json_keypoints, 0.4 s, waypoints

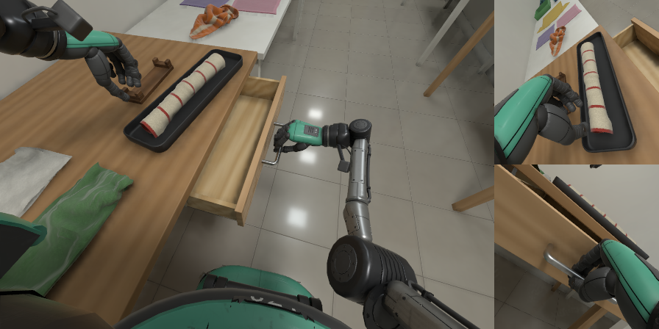R 528 8 760, 4 55 -84, 7 83 55, 0, tips 15 43 122, 21 53 126, 6 49 123, -12 53 121, -28 59 110. L 437 333 1009, 8 -1 -100, -100 0 -8, 26, tips 15 -26 124, 21 -68 125, 4 -67 125, -13 -68 122, -28 -70 109. Base. Head 11 49. Camera 139 17 1260, 53 13 -84, 20 -98 -3
{"right": {"points": [522.7, -57.7, 860.5, 527.2, -0.4, 754.7, 528.5, 16.3, 765.7], "thumb": [15.4, 43.1, 122.4], "index": [20.5, 52.8, 125.9], "middle": [5.7, 48.9, 123.4], "ring": [-12.3, 52.6, 121.5], "little": [-28.3, 58.8, 109.8]}, "left": {"points": [427.8, 334.0, 1129.0, 414.0, 333.3, 1007.6, 460.2, 333.1, 1011.1], "thumb": [15.3, -26.2, 124.4], "index": [21.1, -67.7, 125.3], "middle": [4.3, -67.3, 125.0], "ring": [-12.8, -67.8, 121.5], "little": [-27.7, -69.8, 109.0]}, "base": [0.0, 0.0, 0.000], "head": [0.200, 0.850]}

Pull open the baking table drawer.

{"right": {"points": [521.5, -75.2, 863.0, 526.4, -17.6, 757.3, 527.9, -1.0, 768.3], "thumb": [20.8, 78.3, 100.7], "index": [19.1, 26.6, 112.7], "middle": [5.2, 41.5, 119.0], "ring": [-11.3, 46.0, 119.1], "little": [-27.3, 54.0, 108.9]}, "left": {"points": [427.2, 332.5, 1129.7, 413.5, 331.9, 1008.2, 459.5, 331.8, 1011.8], "thumb": [15.4, -25.6, 124.7], "index": [20.9, -68.4, 125.3], "middle": [4.3, -67.3, 125.1], "ring": [-12.7, -67.6, 122.1], "little": [-27.5, -69.6, 108.9]}}
